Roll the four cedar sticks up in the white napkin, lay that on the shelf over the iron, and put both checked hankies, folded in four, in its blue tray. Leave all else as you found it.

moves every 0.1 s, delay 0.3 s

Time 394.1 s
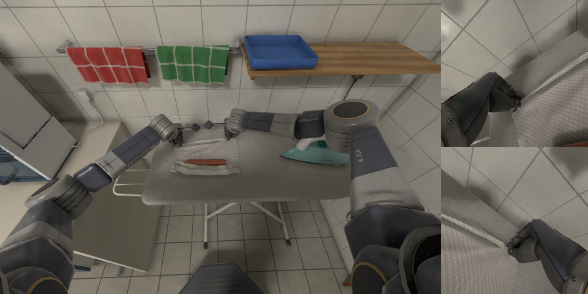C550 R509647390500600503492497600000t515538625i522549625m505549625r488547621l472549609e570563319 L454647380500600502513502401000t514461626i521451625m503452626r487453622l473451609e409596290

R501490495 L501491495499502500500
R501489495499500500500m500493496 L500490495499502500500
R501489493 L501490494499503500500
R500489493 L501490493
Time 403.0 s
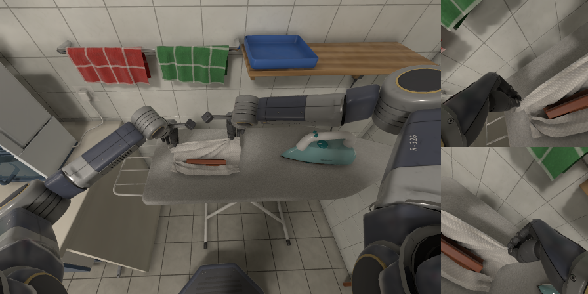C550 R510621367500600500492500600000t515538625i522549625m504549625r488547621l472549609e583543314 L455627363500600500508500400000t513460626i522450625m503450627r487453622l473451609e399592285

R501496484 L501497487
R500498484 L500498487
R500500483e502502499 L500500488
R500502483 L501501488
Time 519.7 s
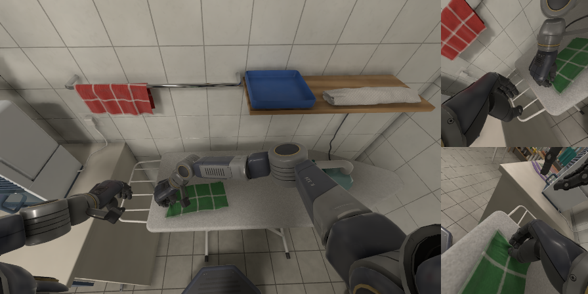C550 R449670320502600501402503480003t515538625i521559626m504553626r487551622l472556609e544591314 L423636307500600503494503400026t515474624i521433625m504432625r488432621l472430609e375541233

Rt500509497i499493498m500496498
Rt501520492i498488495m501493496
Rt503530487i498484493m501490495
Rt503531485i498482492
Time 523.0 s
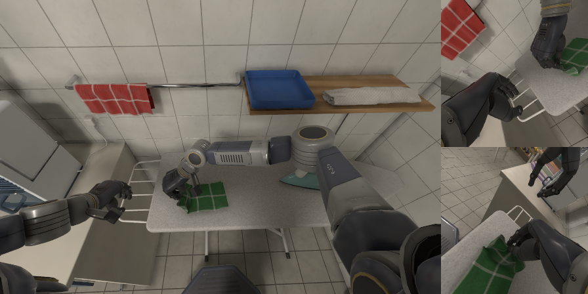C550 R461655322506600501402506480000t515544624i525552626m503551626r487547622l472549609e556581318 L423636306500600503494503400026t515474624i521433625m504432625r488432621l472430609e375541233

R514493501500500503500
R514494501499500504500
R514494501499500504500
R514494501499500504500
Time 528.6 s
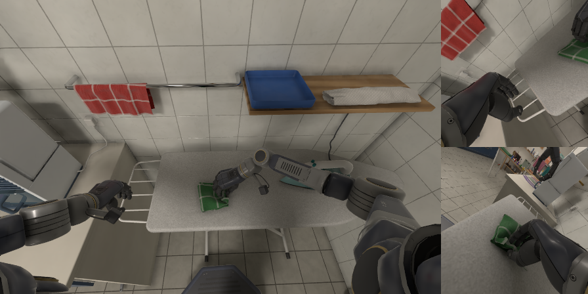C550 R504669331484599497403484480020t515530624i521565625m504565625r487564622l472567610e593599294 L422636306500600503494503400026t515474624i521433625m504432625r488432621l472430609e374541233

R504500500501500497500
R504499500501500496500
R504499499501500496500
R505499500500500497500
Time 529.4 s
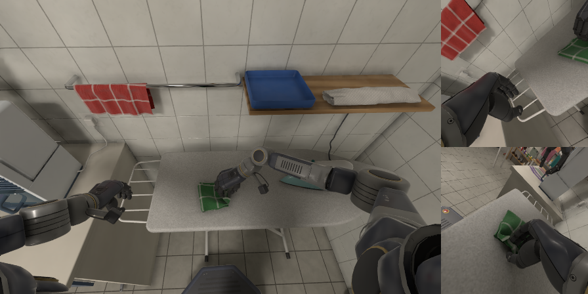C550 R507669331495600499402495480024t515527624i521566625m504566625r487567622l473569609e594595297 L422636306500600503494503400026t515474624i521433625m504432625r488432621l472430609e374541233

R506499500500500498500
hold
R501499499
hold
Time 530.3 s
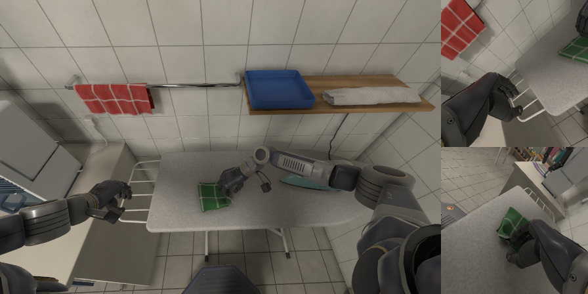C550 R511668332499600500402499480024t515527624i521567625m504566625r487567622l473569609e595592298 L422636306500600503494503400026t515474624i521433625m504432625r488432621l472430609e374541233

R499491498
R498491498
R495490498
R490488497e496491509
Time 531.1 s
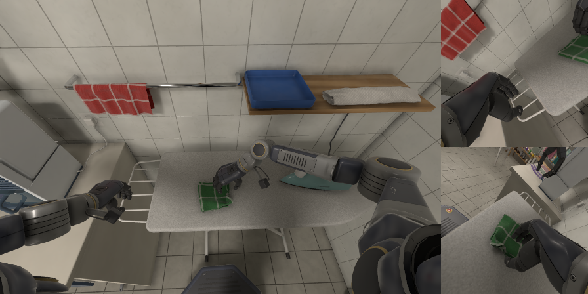C550 R507659331500600500402500480046t515516624i521577625m504577625r487578622l473579609e595588300 L422636306500600503494503400026t515474624i521433625m504432625r488432621l472430609e374541233

R481496496
R483498496e487496510
R484500496501500499500e486496510
R484500496e486499508
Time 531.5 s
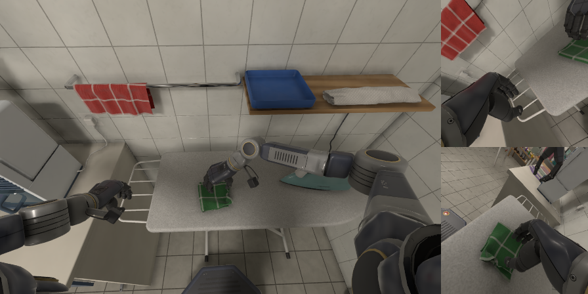C550 R498656330500600500402500480046t515516624i521577625m504577625r487578622l473579609e591586305 L422636306500600503494503400026t515474624i521433625m504432625r488432621l472430609e375541233

R484499496e487500507
R485499496500500500500
R485499497
R486499497
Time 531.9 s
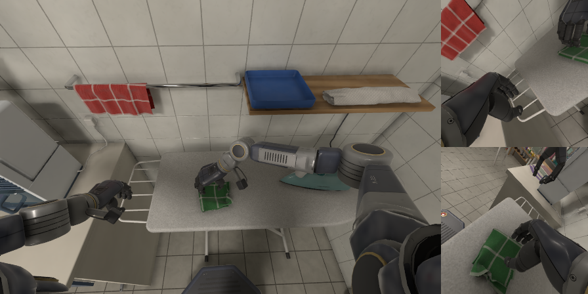C550 R490656328501600500402501480046t515516624i521577625m504577625r487578622l473579609e585585309 L422636306500600503494503400026t515474624i521433625m504432625r488432621l472430609e375541233

R492500497
hold
hold
hold
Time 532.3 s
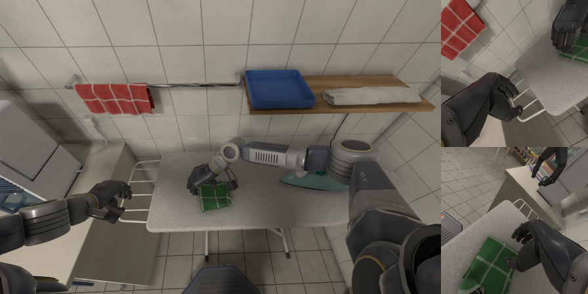C550 R483656327501600500402501480046t515516624i521577625m504577625r487578622l473579609e579585311 L422636306500600503494503400026t515474624i521433625m504432625r488432621l472430609e375541233

hold
R499507498500499499500t500505500i500496500m500495500r500495500l500496500
R498514498t500506500i500495500l500495500
R498515498500499499500i500495500m500495500r500495500l500495500
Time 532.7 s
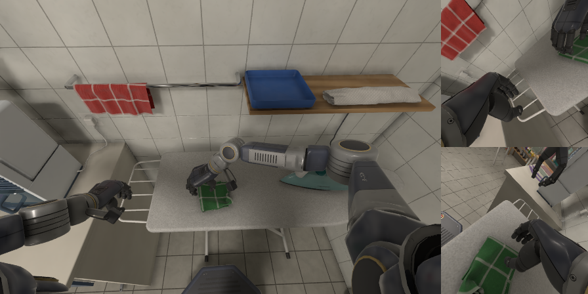C550 R483656327501600500402501480046t515516624i521577625m504577625r487578622l473579609e579585312 L422636306500600503494503400026t515474624i521433625m504432625r488432621l472430609e375541233

R498514498501498499500t500504500m500499500e491504501
R499513499501498499500t500512498i500494499m500497499
R499512498500498499500t500503500i500498500m500498500
R500511498500499499500t500498500i500501500m500499500
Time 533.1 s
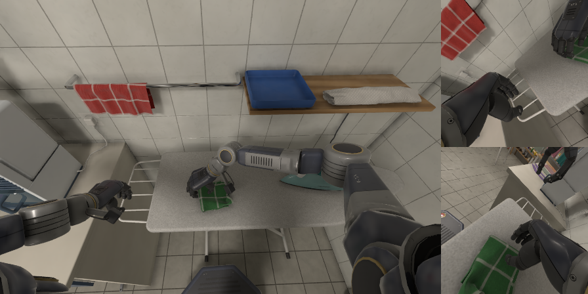C550 R482662327503600500402503478035t515522624i521572625m504572625r487572622l473574609e576588311 L422636306500600503494503400026t515474624i521433625m504432625r488432621l472430609e375541233

R500509499501499499500i500502501
R501508499i500501500
R501507499
R501506499t500499500
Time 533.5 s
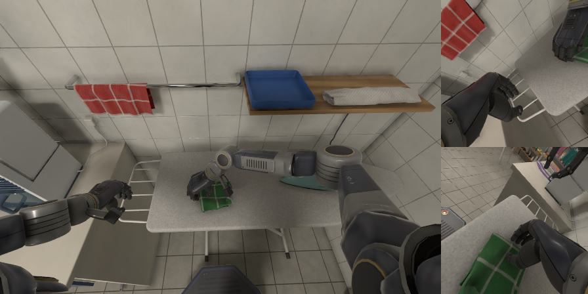C550 R482668327505600501403505476030t515525624i521571625m504570625r487572622l473574609e573590311 L422636306500600503494503400026t515474624i521433625m504432625r488432621l472430609e375541233

R501504499
R502503500
hold
Rm500501500
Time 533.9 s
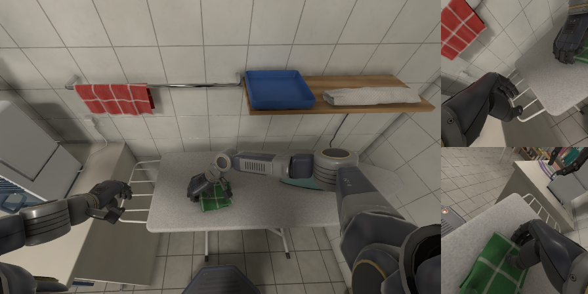C550 R481670326505600501403505475032t515523624i521570625m504570625r487572622l473574609e572592311 L422636306500600503494503400026t515474624i521433625m504432625r488432621l472430609e375541233

hold
Rt500503500i500498500m500496500r500495500l500496500
R503502500t500504500i500497500l500495500
R505502500t500504500m500496500r500494500l500495500
R506503500t500504500i500496500m500495500r500494500l500495500
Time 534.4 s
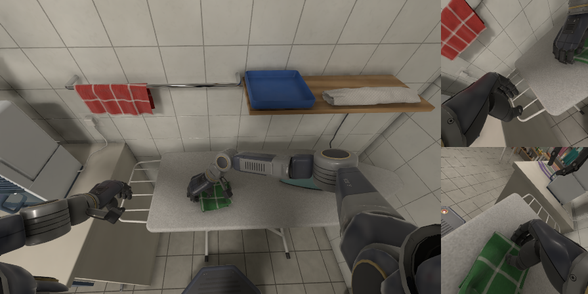C550 R481671327504600501403504475032t515523624i521570625m504571625r487572622l473574609e572592311 L422636307500600503494503400026t515474624i521433625m504432625r488432621l472430609e375541233

R506503500t500504500i500496500r500494500l500495500
R506503500m500495500r500494500l500495500
R506503500t500504500i500495500m500495500r500494500l500495500
R506503500t500504500i500495500m500495500r500494500l500495500
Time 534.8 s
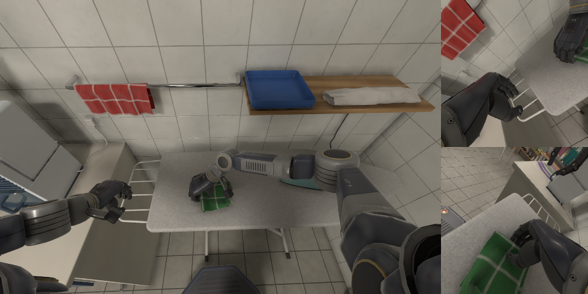C550 R482670327504600501403504475024t515527624i521569625m504564625r487564622l473567609e573592311 L423636307500600503494503400026t515474624i521433625m504432625r488432621l472430609e375541233

R506503500i500495500m500495500r500494500l500495500
R506503500t500504500i500494500m500495500r500494500l500495500
R506503500t499504500i500493500m500495500r500494500l500495500
R507503500t499504500i500493499m500494499r500494499l500495500
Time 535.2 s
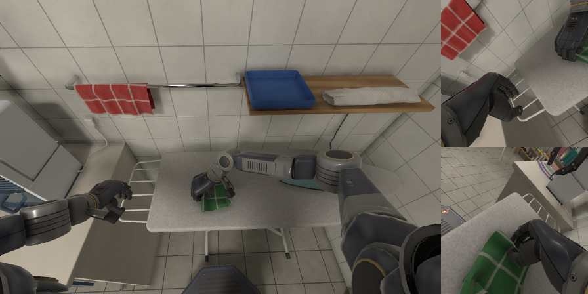C550 R483670327504600501403504475016t515532624i521567626m504559625r487556622l473560609e574592310 L423636307500600503494503400026t515474624i521433625m504432625r488432621l472430609e375541233

Rt499505500i499492499m500493499r500495499l500495500e501498501
R505503500t500506500i499492499m500493499l500495500
Rt500502500m500498499l500495500
Rt499502499i500493500l500497500
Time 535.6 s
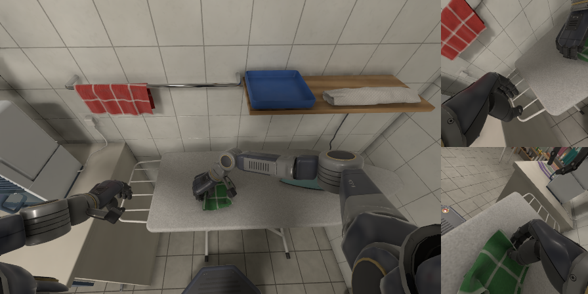C550 R485670328504600501403504475009t515534625i522561626m504556626r487549622l473554609e575592310 L423636307500600503494503400026t515474624i521433625m504432625r488432621l472430609e375541233

Ri500493499
Ri500491499
Rt500505499i500496499m500498499
Rt500511497i500494498m500496498
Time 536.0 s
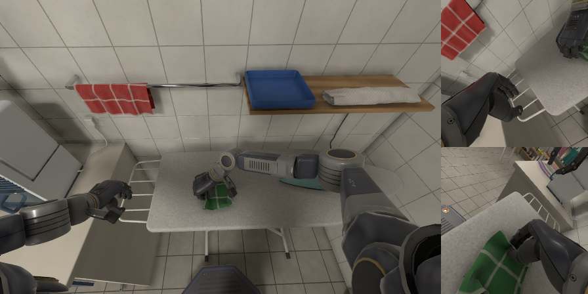C550 R485670328504600501403504475006t516535625i521556627m504555626r487547621l473549609e575591310 L423636307500600503494503400026t515474624i521433625m504432625r488432621l472430609e375541233

Rt501516495i499491497m500495498
R503501499t501517494i499490496m501495498
R503499499
R503496499i499490496
R503494499
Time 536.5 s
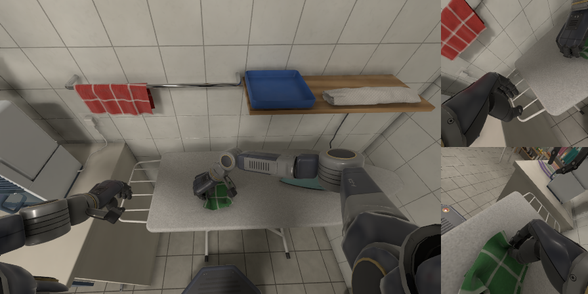C550 R485670328504600501403505475001t515537624i521553626m503554625r487547621l473549609e575591310 L422636307500600503494503400026t515474624i521433625m504432625r488432621l472430609e375541233

R502492499
R502490499
R504489500
R505488501500501499500
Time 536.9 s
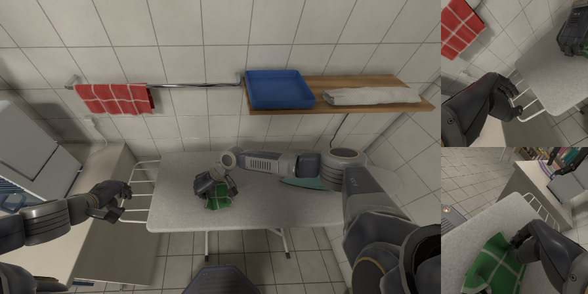C550 R486668328505600501403505475000t515538624i521552626m504554626r487547621l473549609e576591310 L422636306500600503494503400026t515474624i521433625m504432625r488432621l472430609e375541233

R506486501e506488503
R508484501500502499500
R510482501
R511483501500501500500
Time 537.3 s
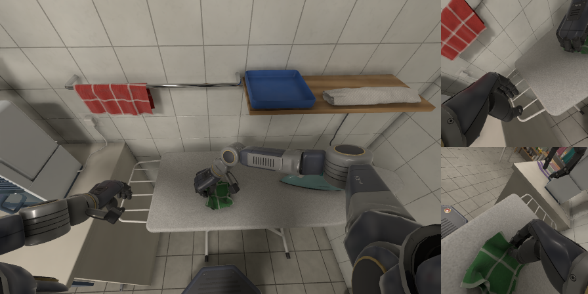C550 R487663328506600501403506476000t515538624i521552626m504554626r487547621l473549609e577588311 L422636306500600503494503400026t515474624i521433625m504432625r488432621l472430609e375541233

R507489500500501500500
hold
hold
hold
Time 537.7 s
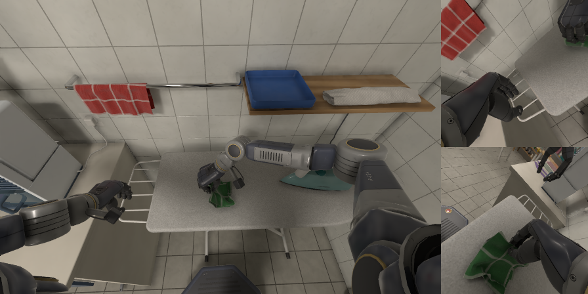C550 R491657329506600501403506478000t515538624i521552626m504554626r487547621l473549609e582583311 L422636306500600503494503400026t515474624i521433625m504432625r488432621l472430609e375541233

hold
R504490500500502501500
R507481500500505502500
R508477500500506502500e515487497
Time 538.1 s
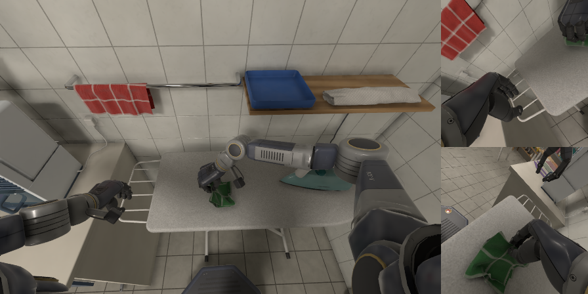C550 R491656329507600501403507478000t515538624i521552626m504554626r487547621l473549609e582583311 L422636306500600503494503400026t515474624i521433625m504432625r488432621l472430609e375541233

R508476499500505502500e514486497
R509474500500505502500e515488495
R510473500500506502500e516488494
R510473500499506503500e515487494
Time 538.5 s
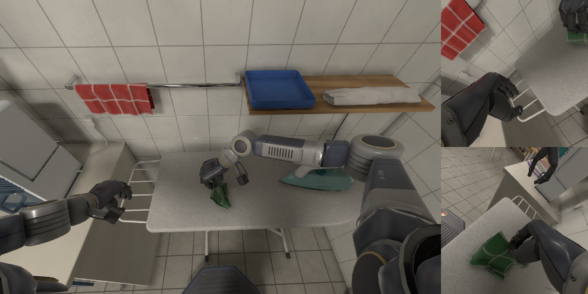C550 R493648329504600501401504485000t515538624i521552626m504554626r487547621l473549609e587579310 L422636306500600503494503400026t515474624i521433625m504432625r488432621l472430609e374541233

R510471500499506503500
R511469500500509502500
R512467499501513502500
R513465499501515503500e519476488
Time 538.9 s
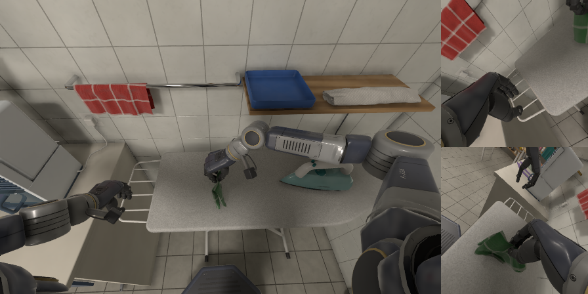C550 R497636330500600500400500494000t515538624i521552626m504554626r487547621l473549609e594574307 L422636306500600503494503400026t515474624i521433625m504432625r488432621l472430609e375541233

R513463500501515503500
R514462500500514502500
R514461500500514502500
R515460500501515503500e514475483
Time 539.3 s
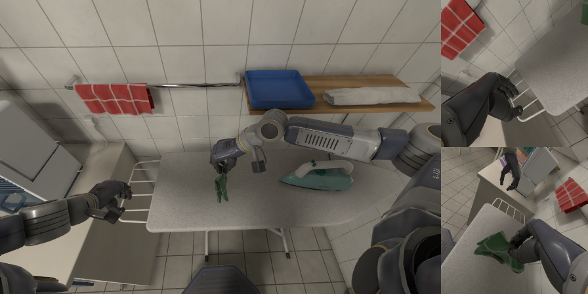C550 R502621330496600502401496514000t515538624i521552626m504554626r487547621l473549609e602564303 L422636306500600503494503400026t515474624i521433625m504432625r488432621l472430609e374541233

R515460499501515503500e514472481
R515460499500514503500e512475481
R516461499500514502500e510486483
R516461500501515502500e511495484
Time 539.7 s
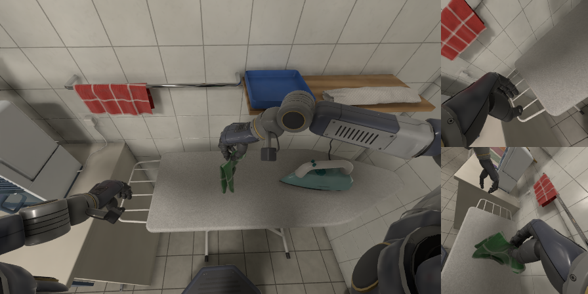C550 R508603331493600504407492536000t515538624i521552626m504554626r487547621l473549609e609554296 L422636306500600503494503400026t515474624i521433625m504432625r488432621l472430609e374541233

R517460502502515502500e509500487
R517459503502515502500e505502492
R518458504502515502500e502502496
R518458506502514501500e501501500
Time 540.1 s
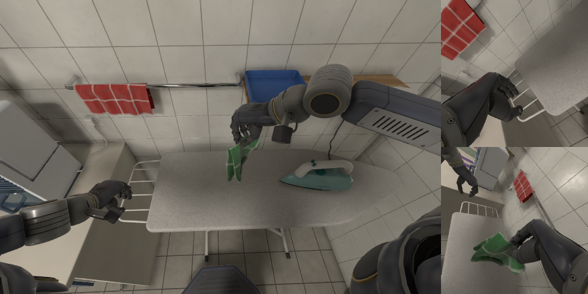C550 R515586331490599507418488556000t515538624i521552626m504554626r487547621l473549609e615546288 L422636307500600503494503400026t515474624i521433625m504432625r488432621l472430609e374541233

R518459507502514501500e498500504
R517462508502515502500e495499507
R518465509502515502500e494500509
R518469509502514501500e493502512
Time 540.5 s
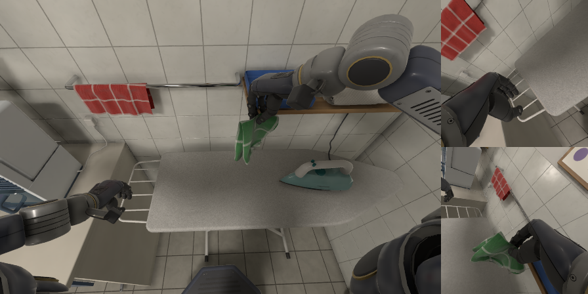C550 R523567334490599513433484573000t515538624i521552626m504554626r487547621l473549609e616547285 L422636307500600503494503400026t515474624i521433625m504432625r488432621l472430609e374541233

R517474510502514501500e492502513
R517478513502513501500e493501511
R518481517503511501500e493501509
R519483523503511500500e493502510
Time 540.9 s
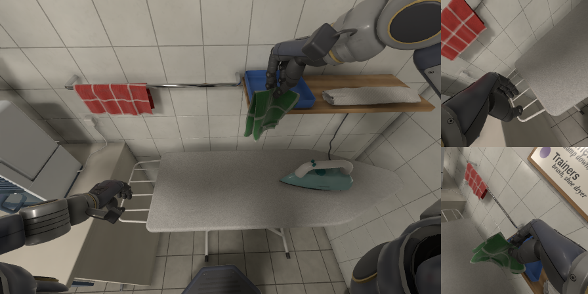C550 R531552339490598518452480585000t515538624i521552626m504554626r487547621l473549609e614548288 L422636307500600503494503400026t515474624i521433625m504432625r488432621l472430609e374541233

R519484527503511500500e492499510
R517486530503510501500e492500510
R515488532503510501500
R511492531503511500500
